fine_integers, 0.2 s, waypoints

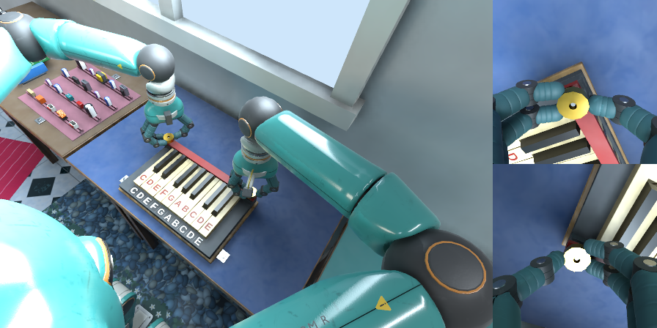R 465 -135 74, 0 -2 -100, -44 90 -2, 18, tips 0 -18 145, 12 17 146, -12 17 146. L 465 135 55, -3 4 -100, 88 -48 -5, 19, tips 0 19 129, 12 -17 130, -12 -17 130. Base. Camera 189 -275 619, 50 29 -82, 59 -81 7
46489,-13469,7424,7071,-30606,360,1815,0,-1809,14515,1152,1690,14617,-1151,1742,14635,46536,13521,5536,-26549,-15794,106,1905,0,1916,12867,1151,-1706,13036,-1152,-1693,13019,0,0,0

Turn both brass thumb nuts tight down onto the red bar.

46526,-13376,7425,-387,-31325,412,296,0,-785,14115,1151,1025,14377,-1152,852,14339,46653,13559,5532,-29541,-8981,-38,393,0,1400,12672,1151,-1037,12721,-1151,-1268,12814,10,7,2
